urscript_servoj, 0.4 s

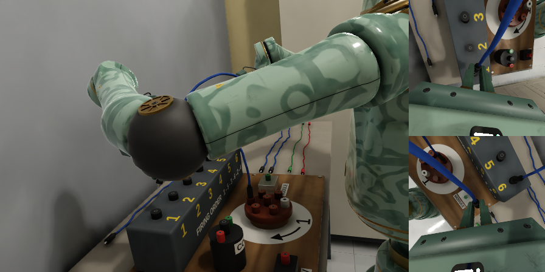R joints 64 45 -57 127 108 -112 32, 411 -136 1011, 17 27 -95, 96 -25 11, 13. L joints 78 46 -67 90 132 -117 -23, 498 236 1010, -11 -25 -96, -97 25 5, 13. Torso joints 351. Base. Camera 79 715 1266, 50 -82 -29, -87 -48 -14
servoj([1.1130, 0.7890, -0.9955, 2.2094, 1.8897, -1.9536, 0.5509]) # right
rq_move(224) # right
servoj([1.3660, 0.8050, -1.1714, 1.5712, 2.2963, -2.0374, -0.3974]) # left
rq_move(225) # left
set_torso([0.351])
set_base([0.000, 0.000, 0.0000])

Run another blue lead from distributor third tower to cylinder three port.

servoj([1.1140, 0.7885, -0.9956, 2.2092, 1.8913, -1.9538, 0.5516]) # right
rq_move(255) # right
servoj([1.3666, 0.8052, -1.1720, 1.5712, 2.2977, -2.0387, -0.3970]) # left
rq_move(255) # left
